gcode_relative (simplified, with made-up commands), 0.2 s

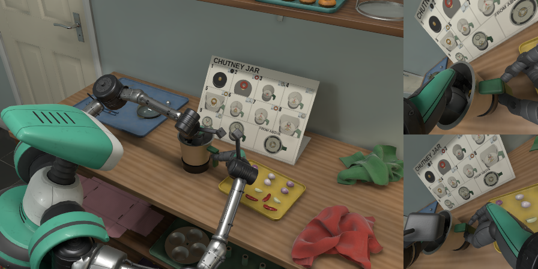R 637 -36 94, -35 85 -41, 93 25 -28, 9, tips 15 30 124, 15 63 125, 6 45 63, -10 43 56, -22 42 51. L 601 54 59, -7 8 -99, -66 -75 -2, 17, tips 14 -23 124, 15 -68 125, 6 -43 68, -10 -41 61, -22 -40 55. Base. Camera 160 -889 878, 36 73 -58, 90 -44 0

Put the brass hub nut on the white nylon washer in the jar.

T1 G91 G1 X0.0 Y0.0 Z0.0 A0.0 B0.0 C0.0 S0.0
T2 G91 G1 X0.6 Y0.1 Z-0.7 A0.0 B0.0 C0.0 S2.5
T2 M100 (thumb) -1.3 0.5 -0.2
T2 M100 (little) 0.8 0.1 -1.1
